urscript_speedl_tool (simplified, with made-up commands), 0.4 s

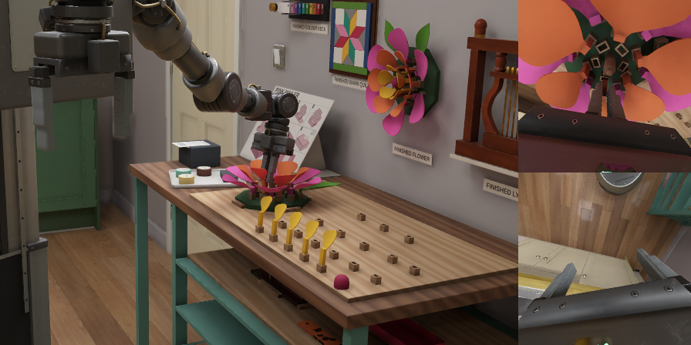R -206 172 907, 0 100 0, 59 0 81, 110. L 33 505 2056, -18 95 -27, 83 0 -55, 10. Base. Camera 1432, 1 23 97, 100 -2 0

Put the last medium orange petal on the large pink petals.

right: speedl(in_tool([0.000, 0.000, 0.000, 0.00, 0.00, 0.00]), a=5)
right: rq_move(0)
left: speedl(in_tool([0.014, -0.001, 0.041, 0.00, -0.02, 0.01]), a=5)
left: rq_move(234)
set_base([0.000, 0.000, 0.000])
